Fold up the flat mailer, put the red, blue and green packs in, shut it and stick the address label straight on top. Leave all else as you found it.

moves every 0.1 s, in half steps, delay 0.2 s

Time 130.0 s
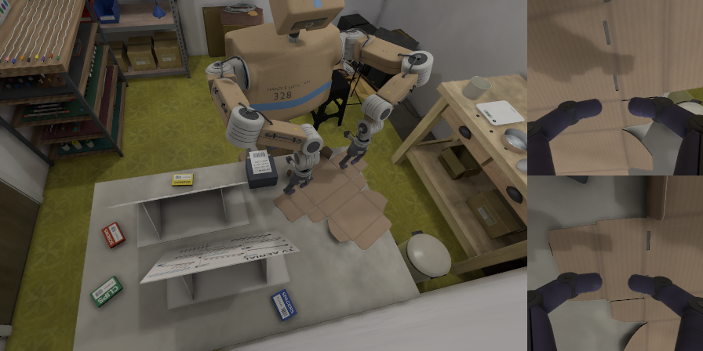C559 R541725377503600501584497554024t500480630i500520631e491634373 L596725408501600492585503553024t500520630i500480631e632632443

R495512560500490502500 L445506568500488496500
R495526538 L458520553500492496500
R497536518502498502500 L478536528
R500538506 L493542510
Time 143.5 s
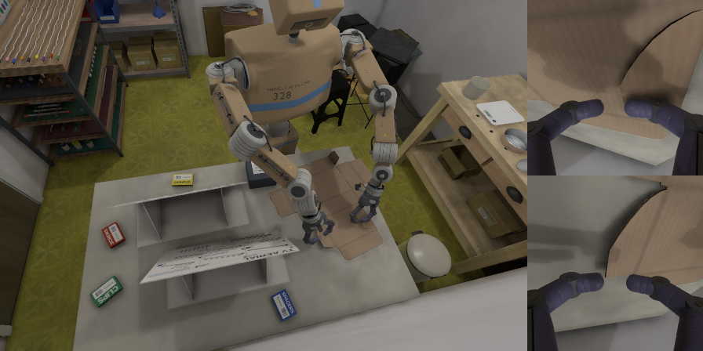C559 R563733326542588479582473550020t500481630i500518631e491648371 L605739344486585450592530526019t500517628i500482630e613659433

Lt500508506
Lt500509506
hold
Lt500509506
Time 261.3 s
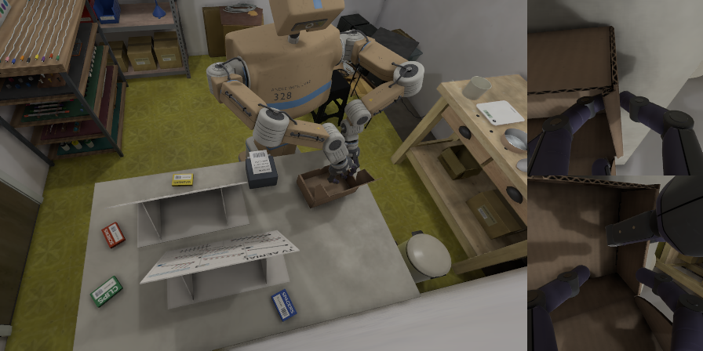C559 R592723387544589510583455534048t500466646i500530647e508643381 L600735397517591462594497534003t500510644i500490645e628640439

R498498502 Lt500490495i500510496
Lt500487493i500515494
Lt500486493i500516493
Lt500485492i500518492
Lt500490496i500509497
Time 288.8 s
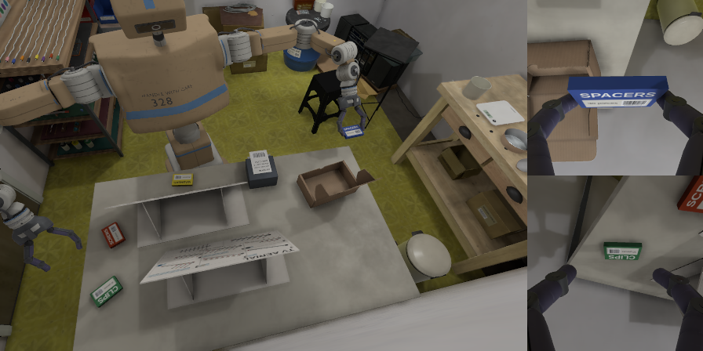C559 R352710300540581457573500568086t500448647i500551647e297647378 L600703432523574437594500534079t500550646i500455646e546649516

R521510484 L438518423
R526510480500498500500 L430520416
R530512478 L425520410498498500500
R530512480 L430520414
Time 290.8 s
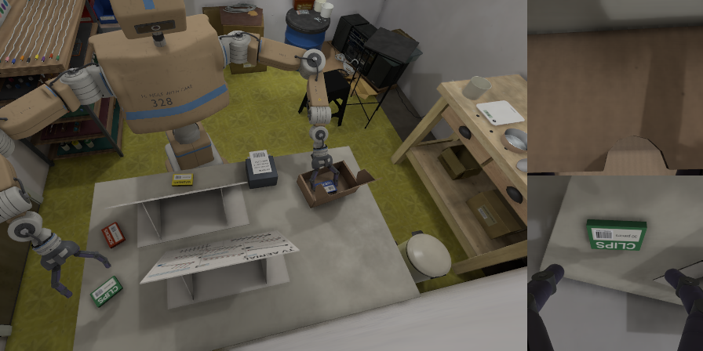C559 R371719285541581458571500570106t500438646i500561647e315646361 L575738383524574438593500536079t500550646i500455646e551655475

hold
hold
hold
hold
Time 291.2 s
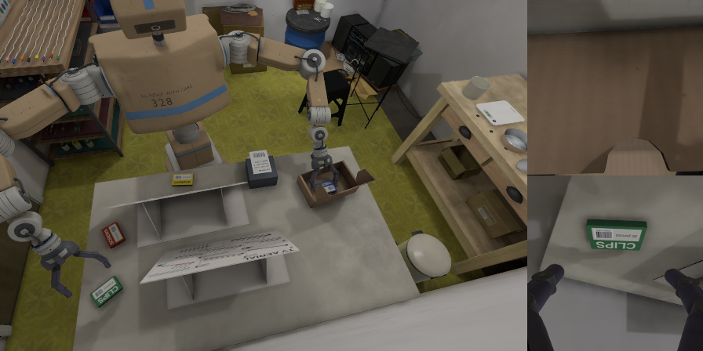C559 R371719285541581458571500570106t500438646i500561647e315646361 L575738383525574438593500537079t500550646i500455646e551655474

hold
R502496502
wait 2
R500496504
hold
R500500500 Lt500495500i500508500
R504510498 Lt500501500i500500501
R508524495 Lt500502500i500498500
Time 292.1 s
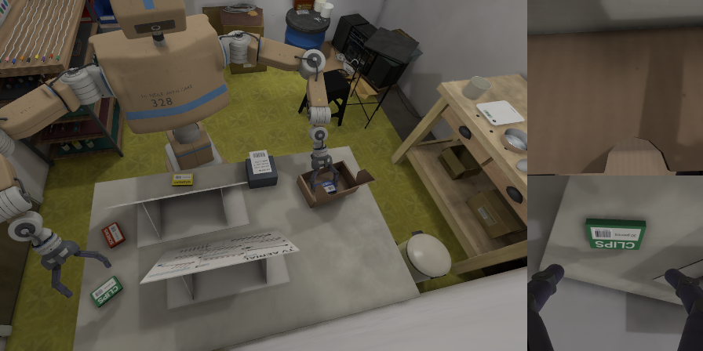C559 R371719285541581458571500570106t500438646i500561647e315646361 L575738383525574438593500537079t500550646i500455646e551655474

R513538489 Lt500504500i500496500
R517546485 Lt500507500i500491500
R517544487 Lt500506500i500490500
R513538491 Lt500501500i500490500
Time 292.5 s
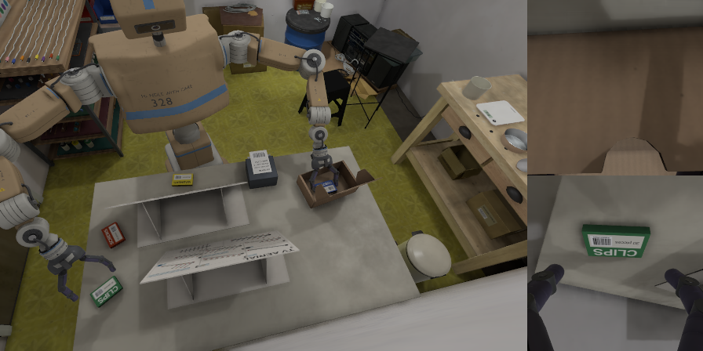C559 R373726283541581458571500570106t500438646i500561647e318649359 L575738383525574438593500537085t500554646i500452647e551655474

R509532493 Li500493499
R509524493 Li500495499
R508520495 L500498502i500497499
R506518496 Lt500499500i500502500
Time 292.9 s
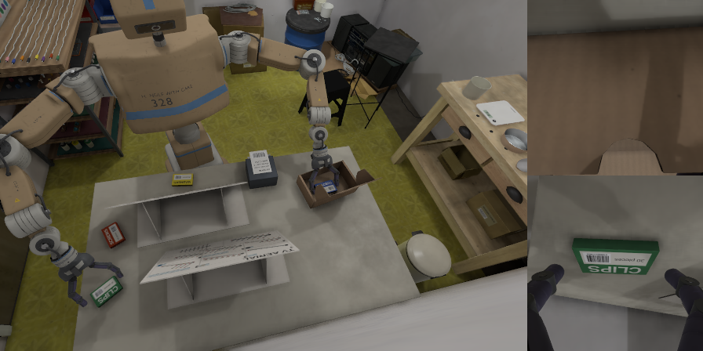C559 R376735280541581458571500570106t500438646i500561647e324654356 L575738383525574438593500537097t500556646i500442646e551655474

R504510498 Li500504501
R502504500
hold
Lt500496501i500508501
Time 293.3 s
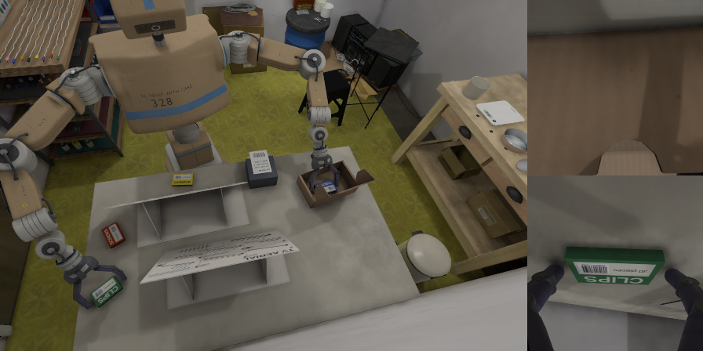C559 R378739279541581458571500570106t500438646i500561647e327656355 L575738383525574438593500537097t500556646i500442646e551656474

Lt500492501i500513501
Lt500491501i500515501
Rt500507500i500496500 L500494504t500492500i500512500
L498486506t500498500i500503500
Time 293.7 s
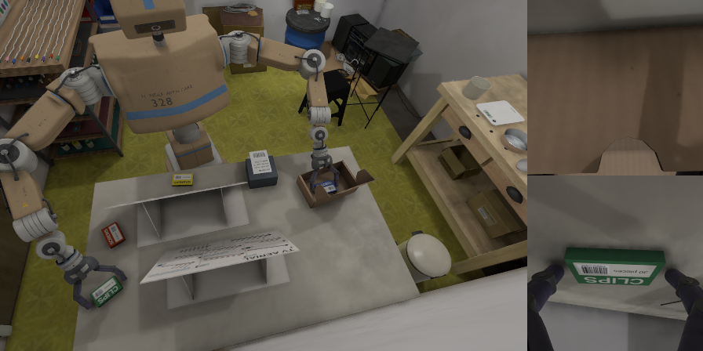C559 R378739279541581458571500570106t500438646i500561647e327657355 L575738383525574438593500537086t500552647i500450647e551655474

L498470506t500503499i500496499
Rt500501500i500496500 L495452510
Ri500496500 L493440517
Rt500496500i500496500 L490432525t500503500i500495500
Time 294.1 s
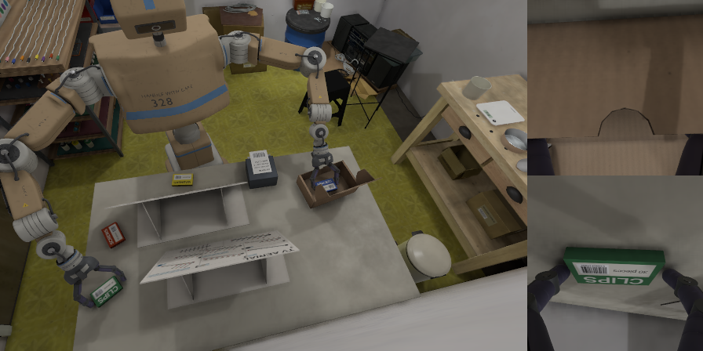C559 R378739279541581458571500570097t500445646i500558647e327657355 L575733384525574438593500537086t500552646i500450647e551653478

Ri500496500 L485430535
Ri500495500 L485446535i500497500
L492472519t500501500
Ri500495500 L498492506
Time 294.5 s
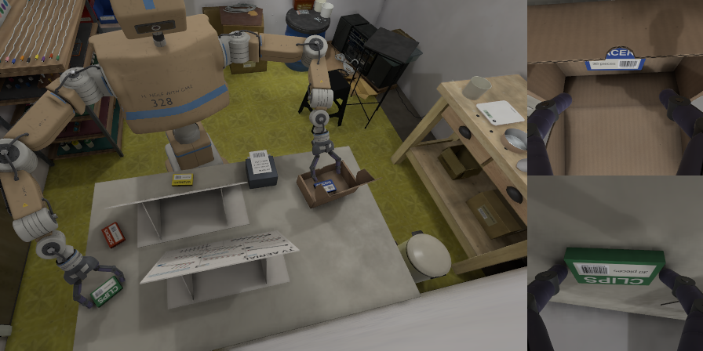C559 R378739279541581458571500570096t500441646i500553647e327657355 L572719391525574438593500537093t500555646i500445647e552648487

Ri500495500
Ri500495500
Ri500495500
Ri500495500
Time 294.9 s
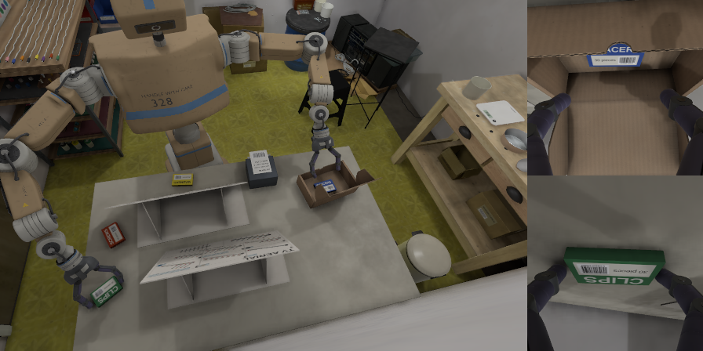C559 R378739279541581458571500570092t500441646i500549647e327657355 L572719391525574438593500537094t500555646i500445647e552647488

Ri500495500
Ri500495500
R498498502i500495500 L495484512
Ri500495500 L488462529
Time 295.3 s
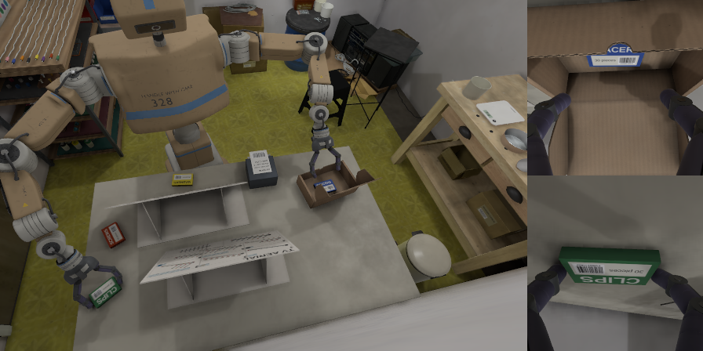C559 R378739279541581458571500570087t500441646i500544647e327657355 L572719391525574438593500537094t500555646i500445647e552647488

R496498502i500495500 L487460533
Ri500495500 L493478517
Ri500495500
Rt500508500i500497500
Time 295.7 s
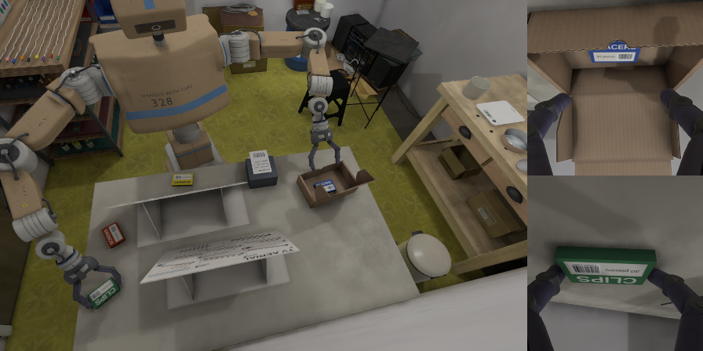C559 R377739279541581458571500570084t500440646i500541647e327657355 L570713396525574438593500537094t500555646i500445647e552646494

Rt500512500i500492499
Rt500515500i500487498
Ri500485498
L498496504
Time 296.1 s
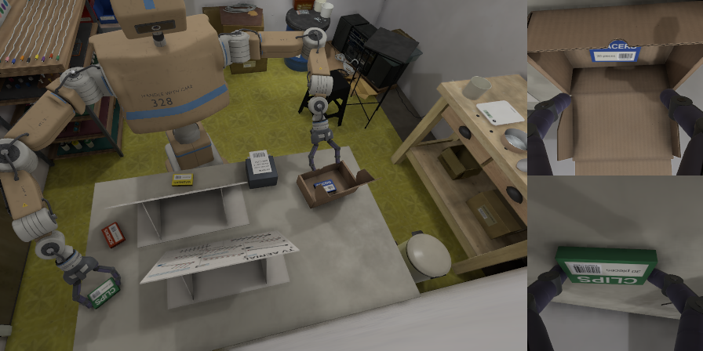C559 R377739279541581458571500570080t500444646i500541646e327657355 L570713396525574438593500537094t500555646i500445647e552646494

hold
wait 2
R500492502 L496496504502498502500
R500484502 L492496505503494508500
R500470504 L483494507507490515500
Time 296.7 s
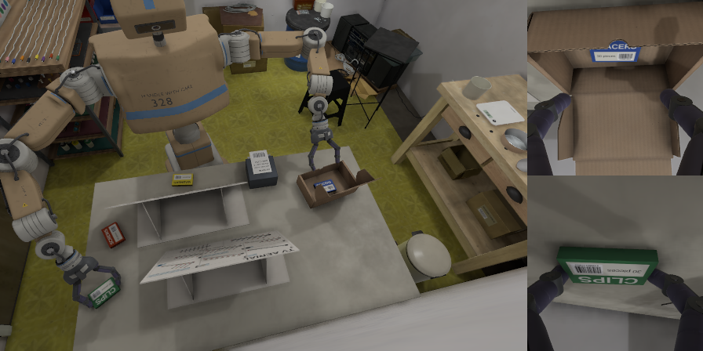C559 R377739279541581458571500570079t500445646i500540646e327657355 L570713396525574438593500537094t500555646i500445647e552646494

R500454506 L477492508508486521500
R501434512 L471488508512480527500
R503418516 L469490510514478531500
R504404522 L469490510514478531500
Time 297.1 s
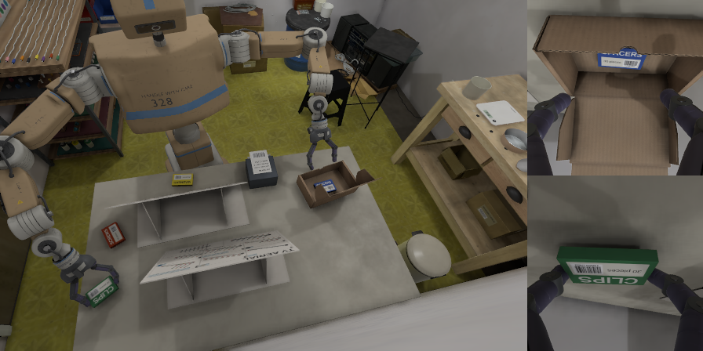C559 R377733279541581458572500570079t500445646i500541646e325654356 L567712397521579443590508544094t500555646i500445647e552644492

R506394529 L467490509515476533500
R508390531 L469490510515476533500
R507390533502502500500 L469490512516478531500
R509388535e497448510 L469490512514478531500
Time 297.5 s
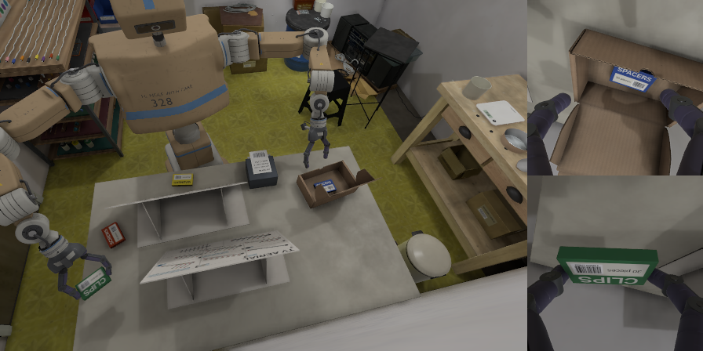C559 R378714284541581457572500570079t500445646i500541646e319645359 L560711399510588454577523560094t500555646i500445647e551641485

R509390537 L467490509513478533500
R511392541 L469492512515476533500
R512396547500502500500 L469492512515476533500
R516398555 L469492510513478533500
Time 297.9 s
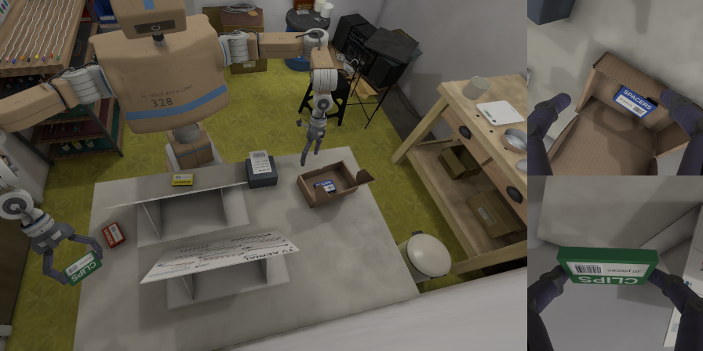C559 R380688292541581457572500569079t500445646i500541646e316633363 L552709402492594466556533576094t500555646i500445647e551638479

R515404559e507446517 L469492510514480531500e498492478
R516410555502500500500e508434523 L473494512512480527500e495488484
R512422549e510436525 L477492510510484523500e497490488
R509442537e510450521 L483494507507488517500e497496488
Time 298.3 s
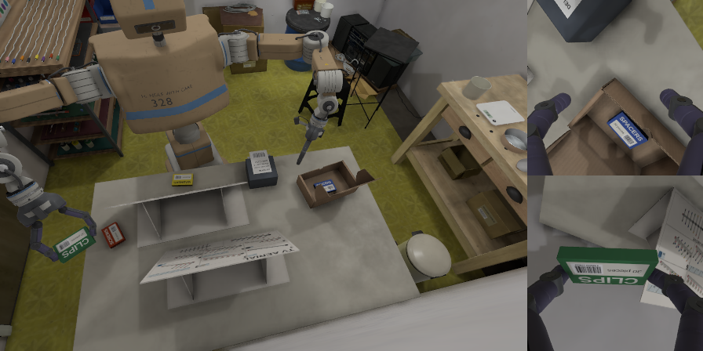C559 R383669302540580456573501568079t500445646i500541646e315626366 L546708404477593473536534587094t500555646i500445647e550638476

R504464522e509466515 L490496503505492512500
R501484510e508482507 L494498504
R500492504
hold
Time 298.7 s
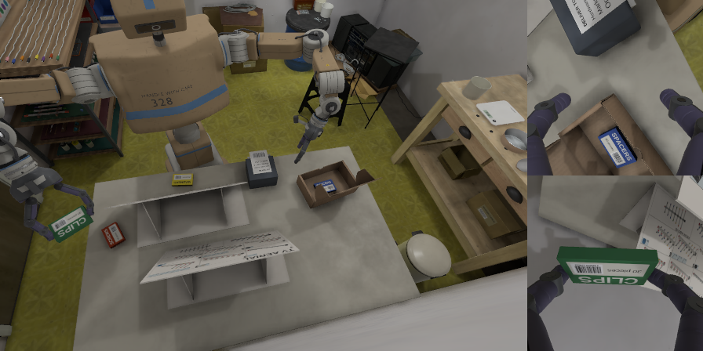C559 R385656309540581457573500568079t500445646i500541646e316614371 L542707405466591475522533592094t500555646i500445647e550637474

hold
hold
B502505502
B506514506
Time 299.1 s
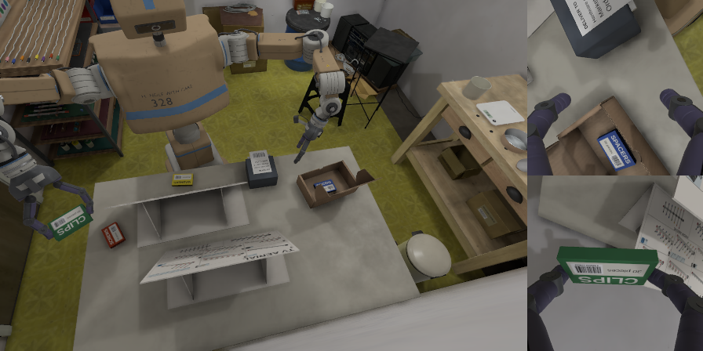C559 R385656309540581457573500568079t500445646i500541646e316614371 L542707405466591476522533592094t500555646i500445647e550637475

B511524511
B514532516
B518542520
R500496506500502500500 B521549523
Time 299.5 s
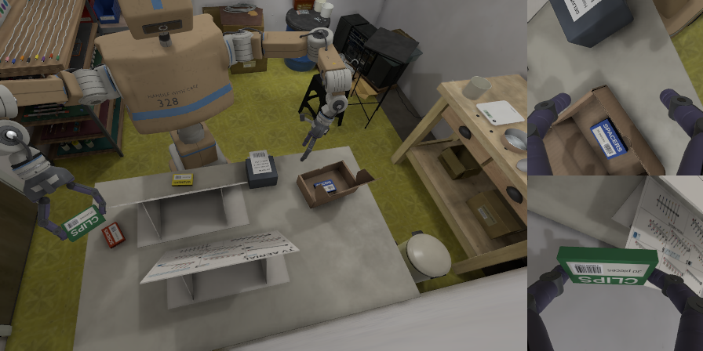C559 R396656309541581458571500570079t500445646i500541646e324614370 L550707409467591475520533592094t500555646i500445647e555637477

B523554525
R500498504 B525558527
B526561528
B525561528
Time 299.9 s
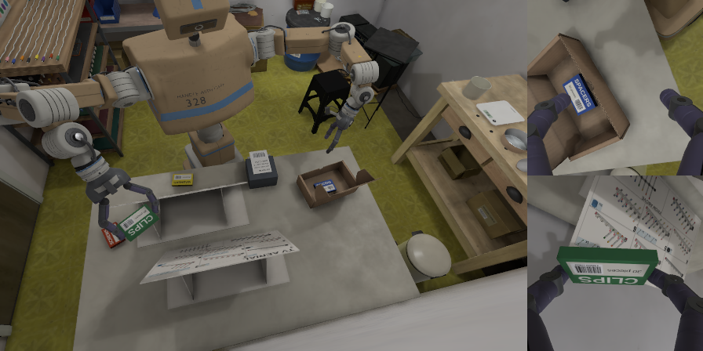C559 R437656311544581461566500575079t500445646i500541646e362614365 L582707423469591472512533594094t500555646i500445647e583637493

B525561529
B524557527
B522552525
R492498499 B520548523
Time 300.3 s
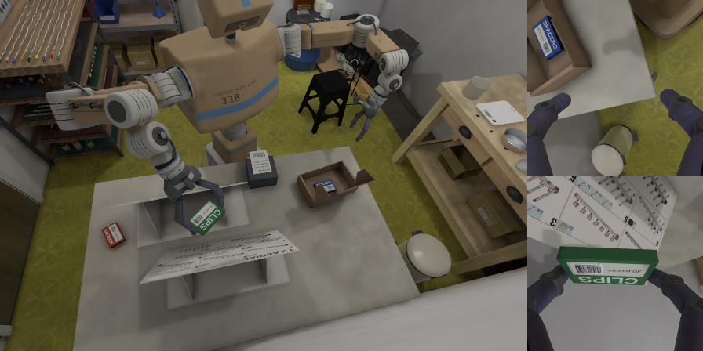C559 R478656317547581465559500580079t500445646i500541646e398614364 L613707440471591469504533594094t500555646i500445647e607637510

B517539518
B514531514
B509521510
B505512506
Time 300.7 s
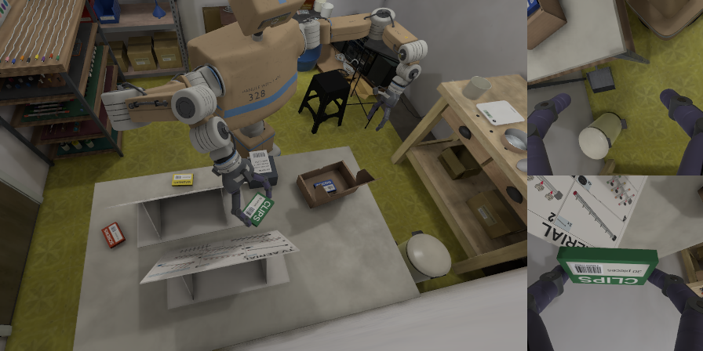C559 R504656322549581468555500584079t500445646i500541646e419614365 L632707453473591468499533594094t500555646i500445647e621637521

hold
hold
hold
hold
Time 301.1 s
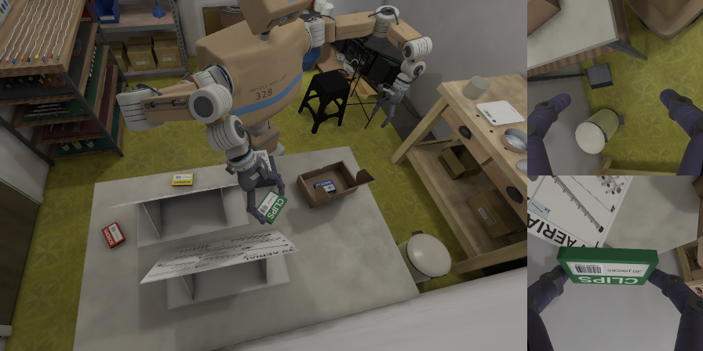C559 R510656324550581468554500584079t500445646i500541646e427615365 L636707456474591468497533594094t500555646i500445647e627637526

hold
hold
hold
hold
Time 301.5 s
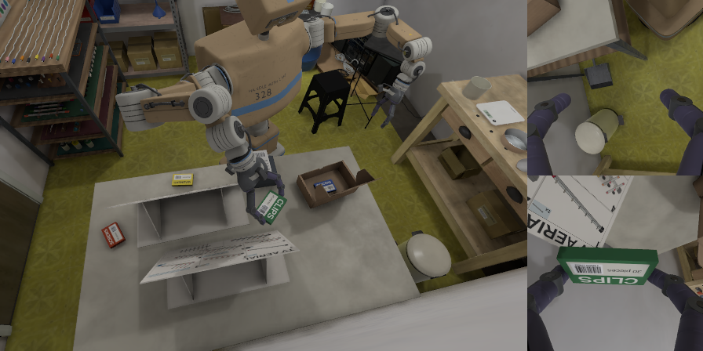C559 R510656323550581468554500584079t500445646i500541646e428614365 L637707456474591468497533594094t500555646i500445647e626637525

R503504510
R512512521
R525522538
R538532555
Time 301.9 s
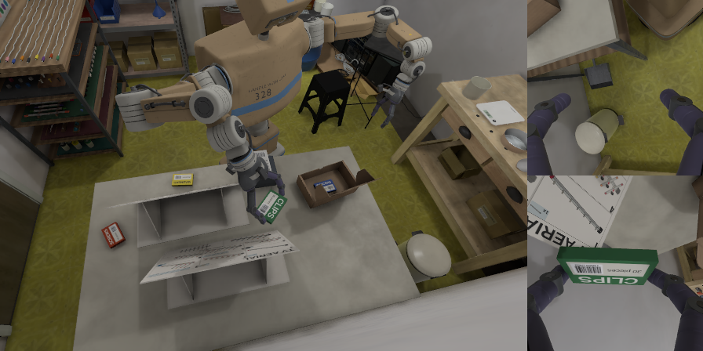C559 R512658325550581468554500584079t500445646i500541646e428615365 L637707456474591468497533594094t500555646i500445647e626637525

R547542568500502500500
R554550578
R554550580e555486494
R556552583e566482497
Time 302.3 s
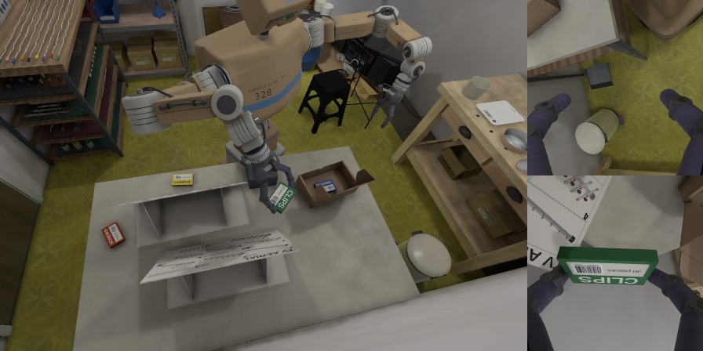C559 R522667339549581467555501584079t500445646i500541646e434614363 L637707456474591468497533594094t500555646i500445647e626637525

R554550580500502498500
R554552580
R554552580502502500500
R554550578
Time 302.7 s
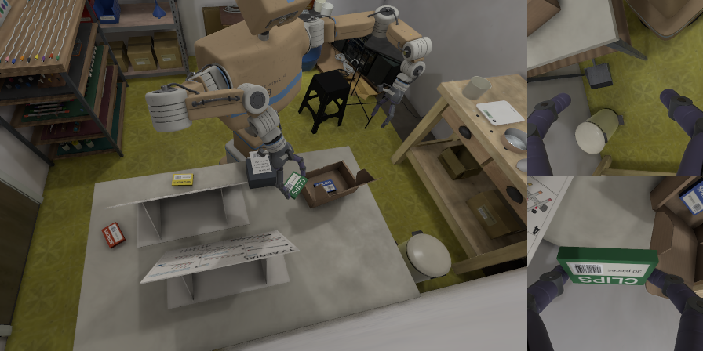C559 R534679356549581466556501583079t500445646i500541646e451610363 L637707456474591468497533594094t500555646i500445647e626637525

R554550578e612496527
R554552580500500498500
R552550578500502498500
R554552578
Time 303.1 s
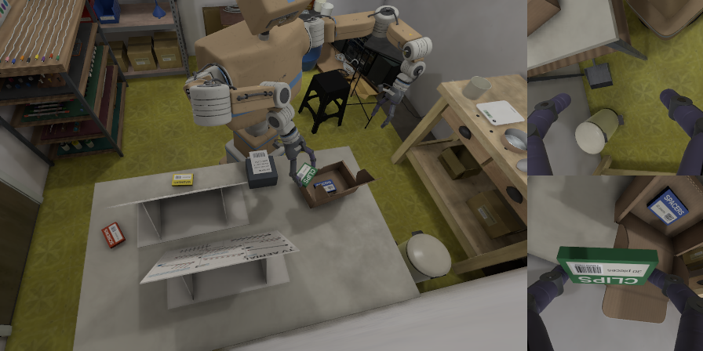C559 R545689371548581467556501583079t500445646i500541646e469609366 L637707456474591468497533594094t500555646i500445647e626637525

R551552568
R548550554
R546552532e562540533
R544552507500502500500
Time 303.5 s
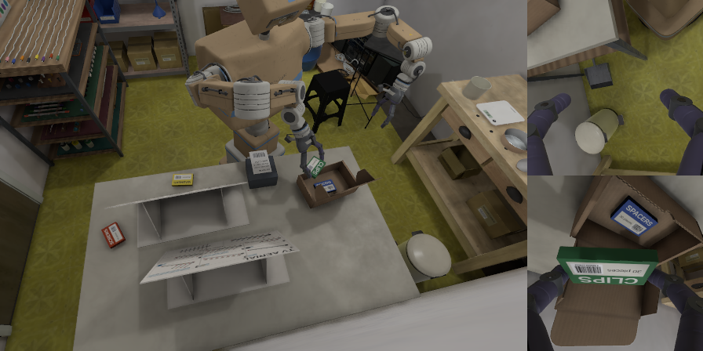C559 R559703388548581466557500582079t500445646i500541646e497616379 L637707456474591468497533594094t500555646i500445647e626637525

R541552487
R538554475
R530552474500498498500
R526554476
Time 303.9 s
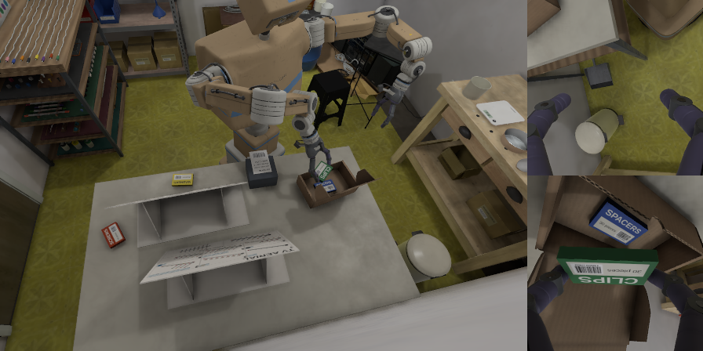C559 R568713388547581466558501581079t500445646i500541646e504623381 L637707456474591468497533594094t500555646i500445647e626637525

R518552481
R511550487
R507544492e510534503
R502536496
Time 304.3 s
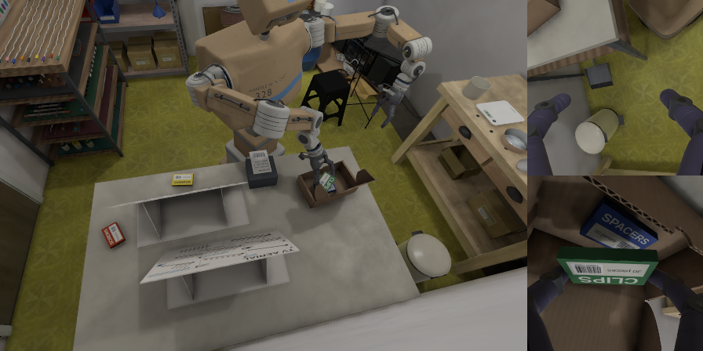C559 R574727383548581466558500582079t500445646i500541646e508636380 L637707456474591468497533594094t500555646i500445647e626637525

R498526498
R496518500
R498508500
R498504500
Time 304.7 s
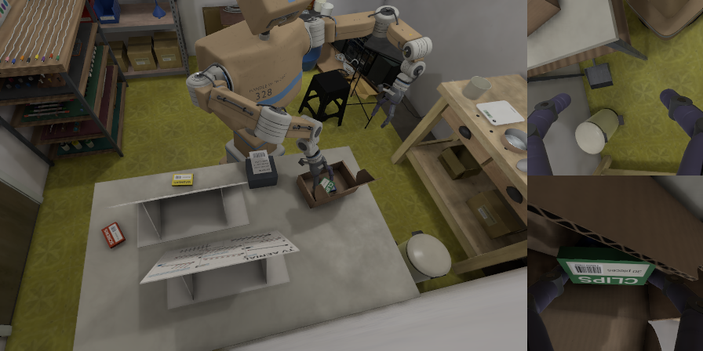C559 R575734383548581466558500582079t500445646i500541646e509640380 L637707456474591468497533594094t500555646i500445647e626637525

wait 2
Rt500508501i500489499
Rt500503500i500496500
Rt500499500i500501500
Rt500497500i500503500
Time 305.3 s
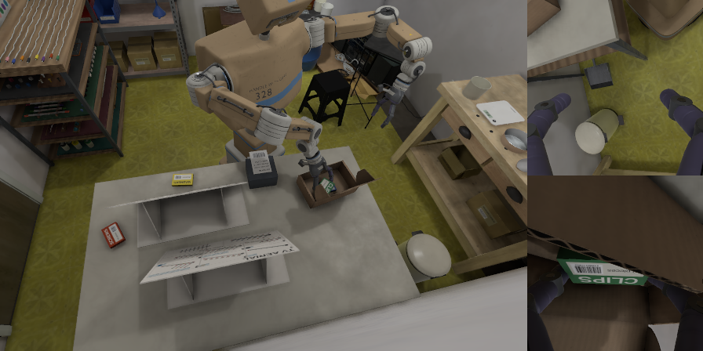C559 R575735383548581466558500582080t500444646i500541646e509642380 L637707456474591468497533594094t500555646i500445647e626637525

Rt500495500i500505500
Rt500494500i500514500
Rt500498500i500516500
Rt500504500i500515499
Rt500507500i500507499
R496498500i500499500
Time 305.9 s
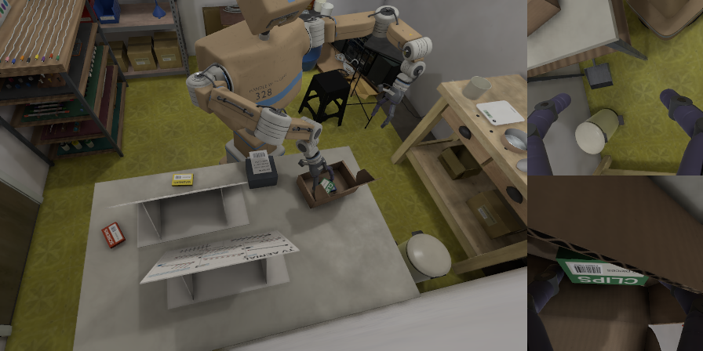C559 R575735383548581466558500582100t500440646i500557646e509642380 L637707456474591468497533594094t500555646i500445647e626637525

Ri500496501
hold
hold
Ri500498500
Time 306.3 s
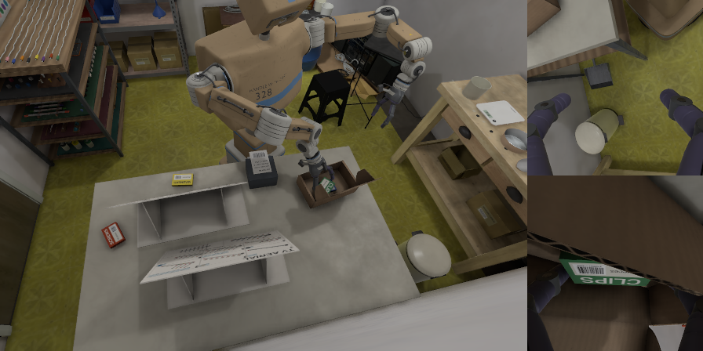C559 R575735383548581466558500582095t500445646i500556646e509642380 L637707456474591468497533594094t500555646i500445647e626637525

Ri500499500
R496498500
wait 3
R496488500
R494476502
R492458503
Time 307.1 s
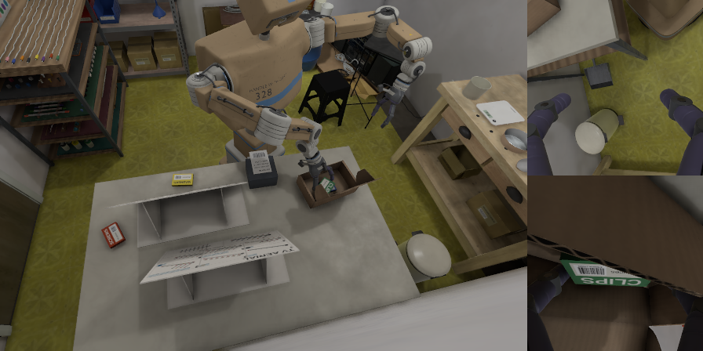C559 R575734382548581466558500582093t500445646i500554647e509641380 L637707456474591468497533594094t500555646i500445647e626637525

R489442507
R477428514e486444501
R462422521e482436503
R446420522500496502500e468434494
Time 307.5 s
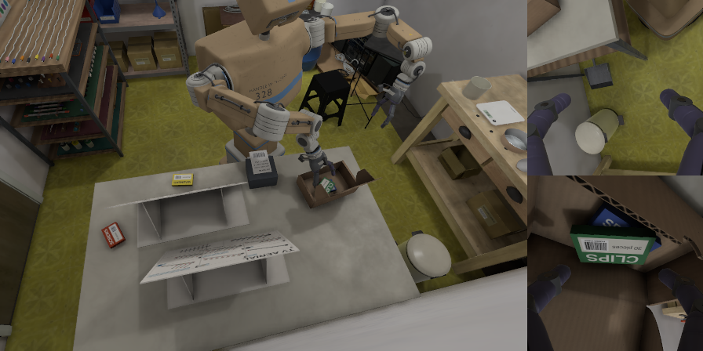C559 R573725384548581466558500582093t500445646i500554647e507636379 L637707456474591468497533594094t500555646i500445647e626637525

R428420518502490504500e451432482
R415424507504486504500
R410428499504480506500
R410432495504478506500
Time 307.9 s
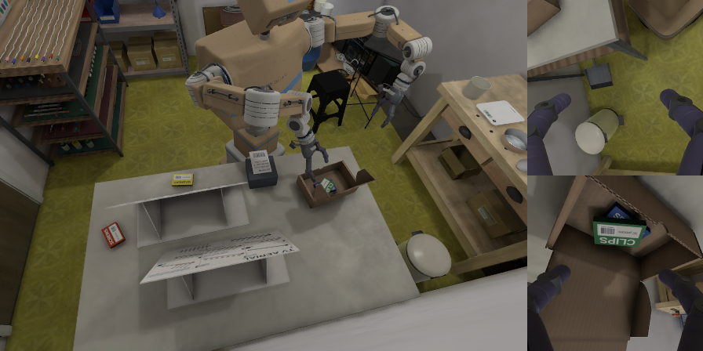C559 R561708388549582469553500585093t500445646i500554647e500621378 L637707456473591468497533594094t500555646i500445647e626637525

R416440493504480506500
R438456495502484506500
R462472499502490504500
R482484501
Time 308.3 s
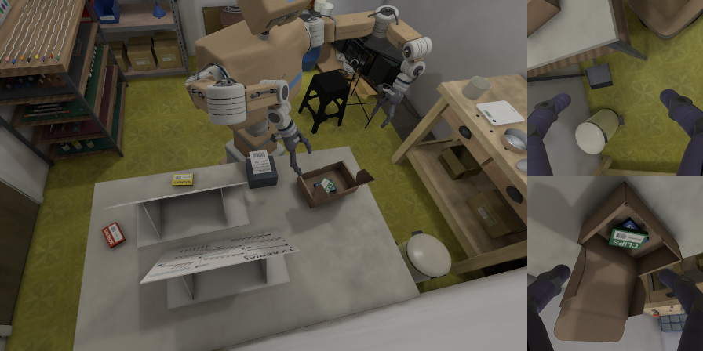C559 R543695387550584478540500592093t500445646i500554647e478610369 L637707456474591468497533594094t500555646i500445647e626637525

hold
R496498500
hold
R496498500 B499499499
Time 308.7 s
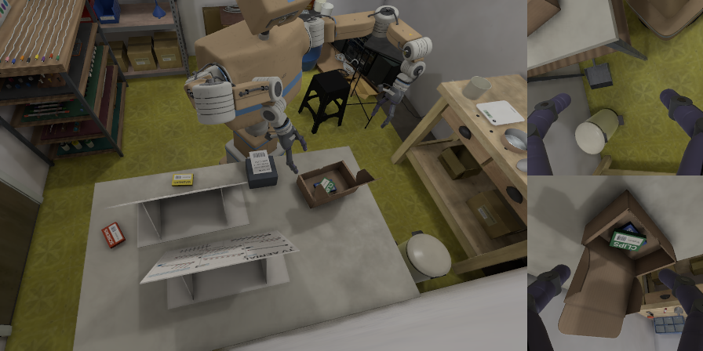C559 R540692387549585480537500593093t500445646i500554647e471609367 L637707456473591468497533594094t500555646i500445647e626637525

R498498500500498500500 B494495492
B484486480
R490496501 B473477467
B464471457
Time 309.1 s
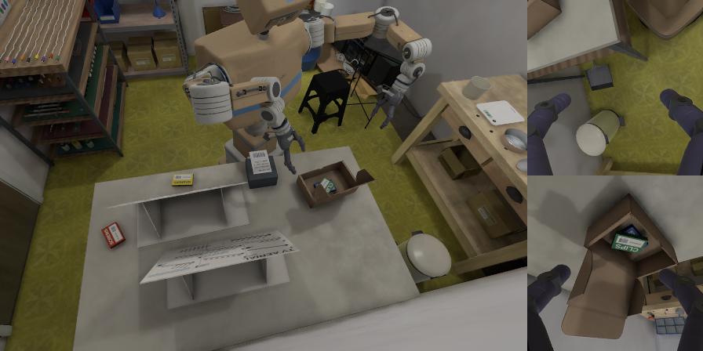C559 R534693386548585479539500592093t500445646i500554647e463609368 L633708453472591468500533594094t500555646i500445647e623637522

B459467451
B458466449
B461469453
B468474462
